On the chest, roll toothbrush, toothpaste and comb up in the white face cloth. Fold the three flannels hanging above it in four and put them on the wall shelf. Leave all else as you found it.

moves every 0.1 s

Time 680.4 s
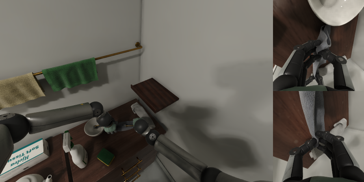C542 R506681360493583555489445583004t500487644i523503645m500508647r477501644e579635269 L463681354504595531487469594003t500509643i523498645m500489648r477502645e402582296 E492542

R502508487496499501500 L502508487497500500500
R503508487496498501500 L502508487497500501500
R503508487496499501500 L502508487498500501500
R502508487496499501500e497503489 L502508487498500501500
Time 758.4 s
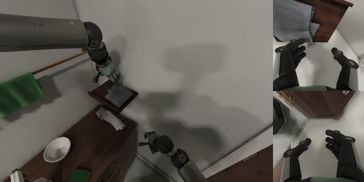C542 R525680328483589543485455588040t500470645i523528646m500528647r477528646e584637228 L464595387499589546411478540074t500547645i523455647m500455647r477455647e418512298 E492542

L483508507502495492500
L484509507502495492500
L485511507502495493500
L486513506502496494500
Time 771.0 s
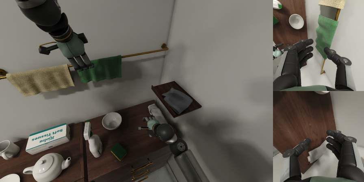C542 R521663350475575561496436577045t500468645i523531647m500530647r477530646e578640237 L449556363500584554468449580030t500525645i523477646m500477647r477477646e401490266 E492542

R491474517509500502500 L494499503501499501500
R491475517509500502500 L494500503
R491474517510499502500 L494500504
R491474516509499501500 L494500505501500501500
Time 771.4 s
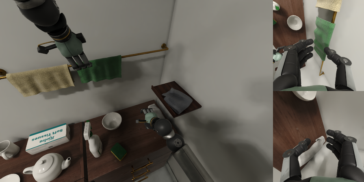C542 R517652358473565571498426568045t500468645i523531647m500530647r477530646e581639245 L446556365499584554468448579030t500525645i523477646m500477647r477477646e401491267 E492542

R490473515509499501500 L494500504
R490473515510499501500 L495500504501500501500
R491473514509499501500 L494500504
R491472514509499501500e501497519 L494500504501499501500
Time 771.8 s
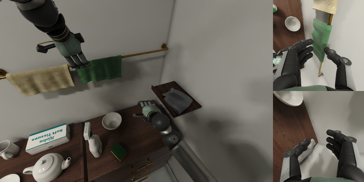C542 R513640365471555578498418557045t500468645i523531647m500530647r477530646e583638253 L444556368498583555469447579030t500525645i523477646m500477647r477477646e400491267 E492542

R490472514509498501500e499497519 L494500504
R490473513508498501500e497498518 L495501505500500501500
R490472512508499501500 L495501505500500501500
R490471512508499500500 L495500504501500501500
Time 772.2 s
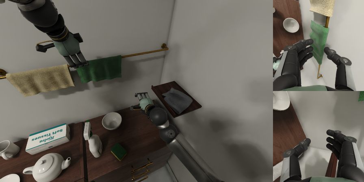C542 R508628372468544584498411546045t500468645i523531647m500530647r477530646e582637261 L441557370496583556469446578030t500525645i523477646m500477647r477477646e401492269 E492542

R490471512507499500500 L495500504501500501500e497507507
R490471511506499500500 L495501505e497509509
R490471511506499500500 L495501506e499506508
R490471511506499499500 L496501505501500501500
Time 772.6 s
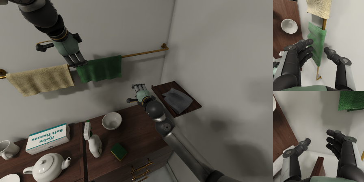C542 R504615377467536587497407537045t500468645i523531647m500530647r477530646e579635269 L439557373495583556469445578030t500525645i523477646m500477647r477477646e400495271 E492542

R490470510505499499500 L497501505
R490470509504499499500 L497502505
R490470510503499499500 L497502506
R489470510502500499500 L497503506
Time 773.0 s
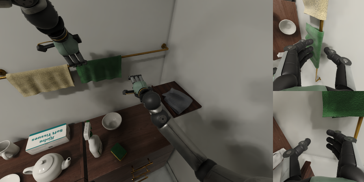C542 R499602383467531589495405531045t500468645i523531647m500530647r477530646e574632279 L437559376495582557470444577030t500525645i523477646m500477647r477477646e400496272 E492542

R489470508501500498500 L498503505
R488469506499500497500 L498504504
R487469503497501496500 L499505503
R487468502495501496500 L499506503
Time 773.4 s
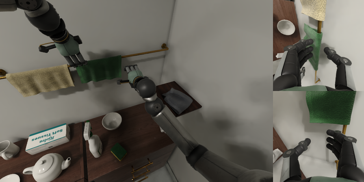C542 R494591386468533589492406532045t500468645i523531647m500531647r477530646e568625291 L436561378495582557470444577030t500525645i523477646m500477647r477477646e400497274 E492542

R486468501494501496500 L499506502
R485469500493501495500 L499505502
R484468500492502495500 L499505501
R484469500491502495500 L500505501
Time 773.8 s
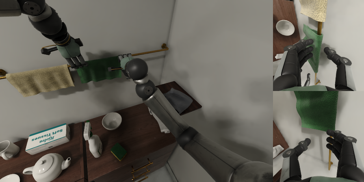C542 R488577387473544586485410541045t500468645i523531647m500531647r477530646e557613305 L435564380495582557470444577030t500525645i523477646m500477647r477477646e400498275 E492542

R484470502491502494500 L500504501
R483472505492501494500 L500503500
R484483511494501496500 L500502500
R487493517496501498500 L501502500
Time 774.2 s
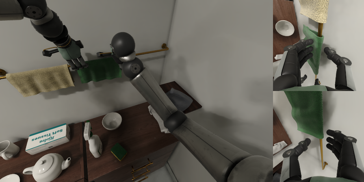C542 R480565390480557579479418553045t500468645i523531647m500531647r477530646e544599314 L435566381495582557470444577030t500525645i523477646m500477647r477477646e400499276 E492542

R492502517 L502502500
R496507512
R500506506 L502500499
hold
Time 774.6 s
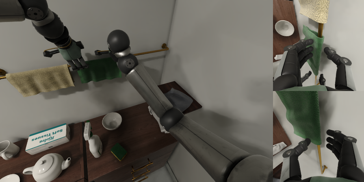C542 R477568396480559579478419555045t500468645i523531647m500531647r477530646e541597314 L435567381495582557470444577030t500525645i523477646m500477647r477477646e400500276 E492542

hold
R501499498
hold
hold
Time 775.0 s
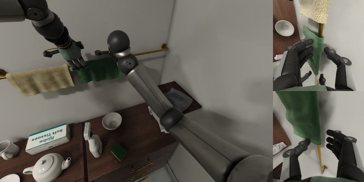C542 R477568396480558579479419555045t500468645i523531647m500531647r477530646e541597314 L435567381495582557470444577030t500525645i523477646m500477647r477477646e400500276 E492542

R503499499
R504499499
hold
hold
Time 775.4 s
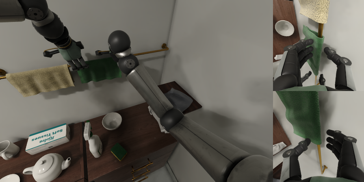C542 R477568396480558579479419555045t500468645i523531647m500531647r477530646e541598314 L435567381495582557470444577030t500525645i523477646m500477647r477477646e400500276 E492542

hold
R501500500 L501500499
R500501501 L500502500
R500503503 L500504502
R499504504 L500505503
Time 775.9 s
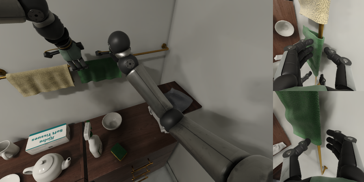C542 R477569397480558579479419555045t500468645i523531647m500531647r477530646e541598314 L434568382495582557470444577030t500525645i523477646m500477647r477477646e400500277 E492542

R499505505 L500505503
R499505504 L500505503
R500503503 L500504502
R500501502 L501502501
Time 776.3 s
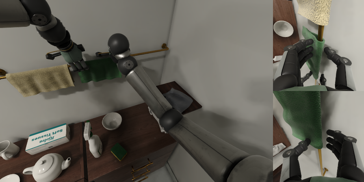C542 R476571399480558579479419555045t500468645i523531647m500531647r477530646e540598313 L434571384495582557470444577030t500525645i523477646m500477647r477477646e400502278 E492542

L501500499
hold
hold
hold
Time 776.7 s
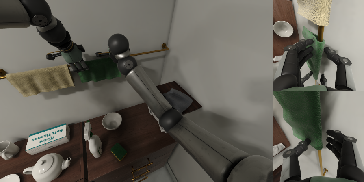C542 R476571400480558579479419555045t500468645i523531647m500531647r477530646e540598313 L434571384495582557470444577030t500525645i523477646m500477647r477477646e400502278 E492542

hold
hold
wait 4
Rt500502500i500498500m500498500r500498500 Lt500496499i500502500m500502500r500502500
Rt500505500i500495500m500495500r500495500 Lt500494499i500504500m500505500r500505500
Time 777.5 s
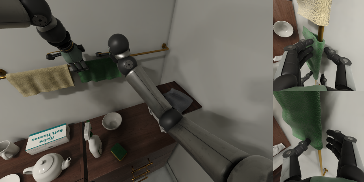C542 R476571400480558579479419555044t500468645i523530647m500530647r477530646e540598313 L434571384495582557470444577029t500524645i523477646m500478647r477477646e400502278 E492542

Lt500494500i500504500
Rt500505500i500495500m500495500r500495500 Lt500495500i500504500m500505500r500505500
Rt500505500i500495500m500495500r500495500 Lt500495500i500504500m500505500r500505500
Rt500505500i500495500m500495500r500495500 Lt500495500i500504500m500505500r500505500
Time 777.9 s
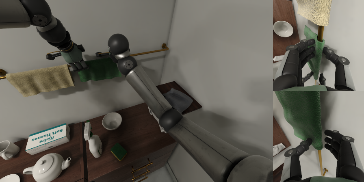C542 R476571400480558579479419555033t500474645i523524646m500524647r477524646e540598313 L434571384495582557470444577018t500519645i523482646m500483647r477483646e400502278 E492542

Rt500505500i500495500m500495500r500495500 Lt500494500i500505500m500505500r500505500
Rt500505500i500495500m500495500r500495500 Lt500498500i500505500m500506500r500505500
Rt500505500i500495500m500495500r500495500 Li500505500m500506499r500505500
Rt500505500i500495500m500495500r500495500 Lt500498499i500506500m500507499r500506500
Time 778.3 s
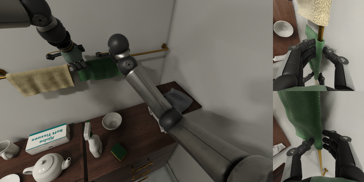C542 R476571400480558579479419555023t500479645i523519646m500519647r477519646e540598313 L434571384495582557470444577016t500519646i523485647m500486648r477486647e400502278 E492542

Rt500505500i500495500m500495500r500495500 Li500507500m500508499r500507500
Rt500505500i500495500m500495500r500495500 Li500507499r500508499
Rt500505500i500495500m500494500r500495500 Li500509498m500504498r500509498
Rt500506500i500494500m500494500r500494500 Li500506498m500503498r500504498
Rt500502499i500494499m500493499r500493499 Lt500492497m500506497r500506497
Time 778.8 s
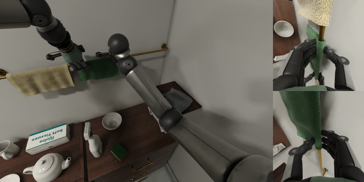C542 R476571400480558579479419554016t500482646i523514648m500515648r477515648e540598314 L434571384495582557470445578016t500522646i523488648m500488648r477489648e399502279 E492542

Ri500493499m500491499r500492499 Lt500488496i500507497m500508498r500508497
Ri500492498m500496498r500496498 Lt500485495i500509496m500510497r500510496
Ri500492499
Rt500506498i500496498m500494498r500495498
Rt500509497i500494497m500492497r500492498
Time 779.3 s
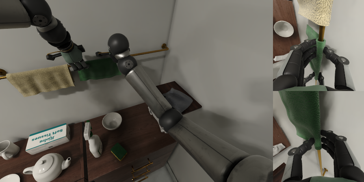C542 R476571400480558579479419554015t500481646i523513648m500514648r477514648e540598314 L434571384495582557470445578014t500520646i523488648m500488648r477489648e400502279 E492542

Rt500513495i500492496m500490497r500491497
Rr500490497
Rm500490497
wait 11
R502501498
R502500497 L501497500
R503500497 L501496499
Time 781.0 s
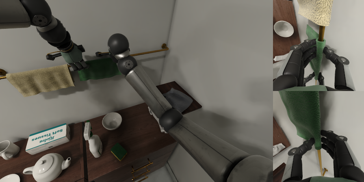C542 R476571400480558579479419554014t500481646i523513648m500513648r477513648e540598314 L434571384495582557470445578014t500520646i523488648m500488648r477489648e400502279 E492542

R503499496
R503498495 L502495498
R504498494 L502493497
R504497493 L502492497
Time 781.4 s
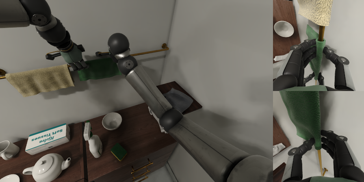C542 R476570399480558579478419554015t500482645i523513648m500514649r477514648e541598313 L434571383495582556470445578014t500520646i523488648m500488648r477489648e400501277 E492542

R504496492 L503491496
R504495492m500489496 L503490495
R505495492 L504490495
R504497493 L503492496
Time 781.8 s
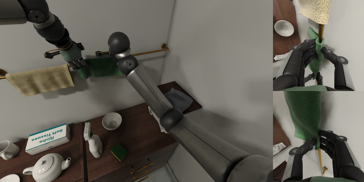C542 R477569397480558579479419554006t500486644i523512647m500510647r477508646e541598313 L434569382495582557470444577009t500516645i523488648m500489648r477492647e399500277 E492542

R502499497 L501498499
R502498499 L500499500m500507497
R502497498 L501498499
R502497496 L502497497
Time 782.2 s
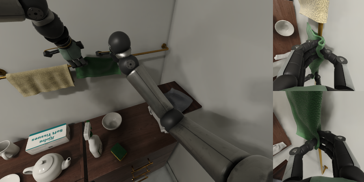C542 R477568396480558579479419555004t500488643i523506645m500509647r477505645e541598314 L435567382495582557470444577004t500513644i523494645m500491647r477497645e400500276 E492542

R502497495 L502497496
R502497496 L502497496
R502497497 L502497497i500502500
R502497497 L502497497r500503499
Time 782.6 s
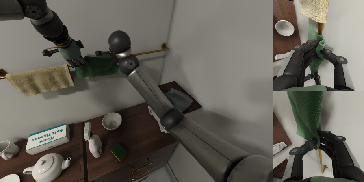C542 R478568395480558579479419555004t500488643i523506645m500509647r477505645e542598314 L435566381495582557470444577004t500513644i523496645m500491647r477497645e399499276 E492542

R502497497
Lt500493497m500508497
hold
hold
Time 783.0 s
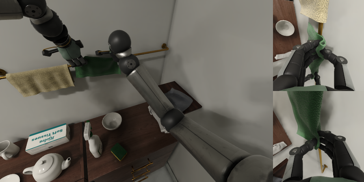C542 R478567394480558579479419555004t500488643i523506645m500509647r477505645e542598314 L435565380495582557470444577004t500513644i523497645m500491647r477497645e399499276 E492542

hold
hold
L502498498
hold
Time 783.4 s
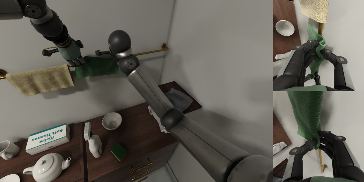C542 R478567394480558579479419555004t500488643i523506645m500509647r477505645e542598314 L435565380495582557470444577004t500513644i523497645m500491647r477497645e399499276 E492542

hold
hold
hold
hold
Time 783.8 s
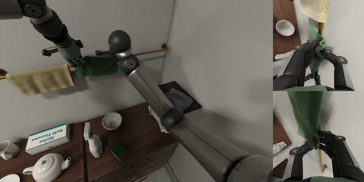C542 R478567394480558579479419555004t500488643i523506645m500509647r477505645e542598314 L435565380495582557470444577004t500513644i523497645m500491647r477497645e399499276 E492542

hold
hold
hold
hold
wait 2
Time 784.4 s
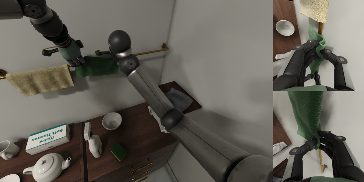C542 R478567394480558579479419555004t500488643i523506645m500509647r477505645e542598314 L435565380495582557470444577004t500513644i523497645m500491647r477497645e399499276 E492542

R505496493503501501500 L505497493502500501500e501497497
R509493487506502501500 L509495486505500502500e498495492
R513491481508502501500 L513493478507500502500e495495489
R515490476510503502500 L515493473508500503500e494495488
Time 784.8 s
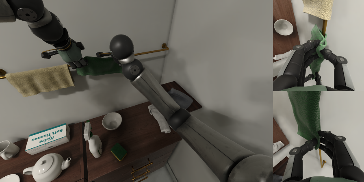C542 R481564388482550585481414547004t500488643i523506645m500510647r477505645e549599315 L439563374493577563471438573004t500513644i523497645m500491647r477498645e398497271 E492542

R516492474511504502500 L516494473509501503500e496495489
R518494475511504502500 L518496473509501503500e499494490
R520497478510503502500 L519498474508500503500e502493493
R522500481507502502500 L519499477508501502500e506493496
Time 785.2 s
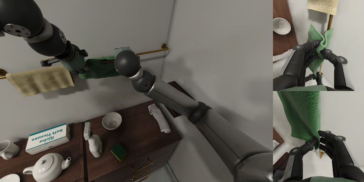C542 R489562379485535592486407533004t500488643i523506645m500510647r477505645e569593319 L446562363490568573475427564004t500513644i523497645m500491647r477498645e397494267 E492542

R522508489502501502500 L521505488505502500500
R520516497497500501500 L520512499502504498500
R517523502494500501500 L516519507500506497500
R514525504494500501500 L511523510498506497500
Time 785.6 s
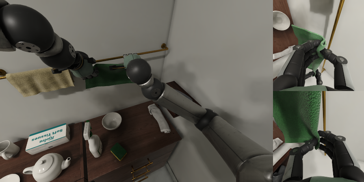C542 R497570378485539591488408538004t500488643i523506645m500510647r477505645e576599315 L453568364497566575477426563004t500513644i523497645m500491647r477498645e397495270 E492542

R512526503494500501500 L509526510497507497500
R512526502494500501500 L510526508498507497500
R512525501495500500500 L510525506498507497500e495516513
R512526500495501500500 L509526506497507498500
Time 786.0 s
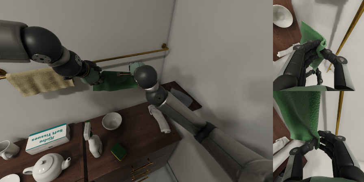C542 R503582379484547587489412546004t500488643i523506645m500510647r477505645e577611306 L458580368507569572481430569004t500512644i523497645m500491647r477498645e396502275 E492542

R511527501495501501500 L508526507498507498500
R510527502495500501500 L508527507498506498500
R508528500495500501500 L508527506497506498500
R508528499495500500500 L508527505497506498500
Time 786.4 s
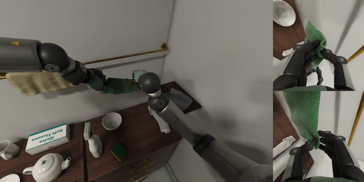C542 R506595380483553583490415553004t500488643i523506645m500510647r477505645e576619297 L462593371516572568486433573004t500512644i523497645m500491647r477498645e394510281 E492542

R508527498496501500500 L508527503498505499500e502515512
R507527497496501500500 L508527502498504499500
R507527496497502501500 L508528501498504500500e499524514
R506528496497503501500 L506529502498504500500e497527514
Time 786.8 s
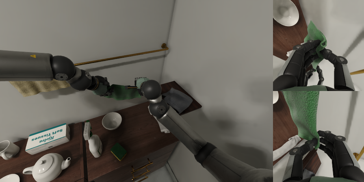C542 R509607379485558580492418557004t500488643i523506645m500510647r477505645e577625291 L465605373520574564490436576003t500512644i523497645m500491647r477498645e394517286 E492542

R505529496497503500500 L505529502497503501500e500522513
R504528496497503500500 L504528501497503501500e506516513
R505527495498504501500 L505528500498503502500
R504527494498504501500 L505527501498503502500
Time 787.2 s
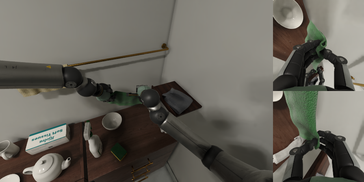C542 R511620377489561578496421561004t500488643i523506645m500510647r477505645e583625287 L467619374521577560495439579003t500512643i523497645m500491647r477498645e396525292 E492542

R505528494497504500500 L505528501497504502500
R504527495497505500500 L504528501497503502500e503526511
R504527494497505500500 L504528501498502503500
R505528494497505500500i500499500 L504529501497502503500
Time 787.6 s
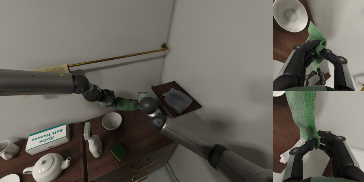C542 R514633375494565576501424565004t500488643i523506645m500510647r477505645e588623287 L468632375521580556501443582003t500512643i523497645m500491647r477498645e398535296 E492542

R505527494497504500500 L506527501497502503500
R507526494497504499500 L507527501497502503500
R508527493497504499500t500506498 L509527502497501503500
R510525495497504499500 L510526503496500503500
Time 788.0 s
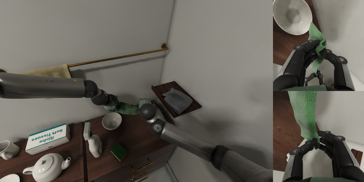C542 R517646373500568573504427568004t500488643i523505645m500510647r477505645e591623286 L472645376518584551505447585003t500512643i523497645m500491647r477498645e404541302 E492542

R514524496496503499500m500493497 L514525503496500503500
R518522497496503498500i500499500 L518522502496500502500
R521520498496503498500 L522520500496499502500
R523517500497502498500 L523517499496499502500e531512512
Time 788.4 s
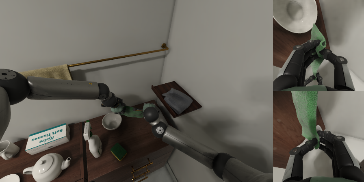C542 R525655373505572569505431572004t500488643i523505645m500510647r477505645e591626280 L480655376515588545506453588003t500512643i523497645m500491648r477498645e415548307 E492542

R524516500497502498500 L524516498496499502500e534511512
R523513500497502498500 L523513499496498503500
R518510500497501498500 L520511498497499502500
R513507500498501498500 L515507499498499501500
